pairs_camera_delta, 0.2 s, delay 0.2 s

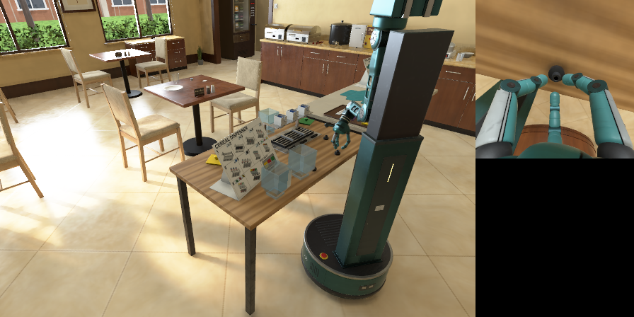R 619 -76 1711, 1 90 45, 88 -22 42, 30, tips 0 -23 152, 20 12 153, -20 12 153. Base. Camera 1613, -2 -86 -51

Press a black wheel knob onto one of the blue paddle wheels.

position x=+1 y=+7 z=+5 rotation rx=+0.2 ry=-0.1 rz=-0.9 grip=+1 thumb thumb_x=+0 thumb_y=-1 thumb_z=+0 index index_x=+0 index_y=+0 index_z=+0 middle middle_x=+0 middle_y=+0 middle_z=+0 | base forward=+0 left=+0 turn_left=+0.0
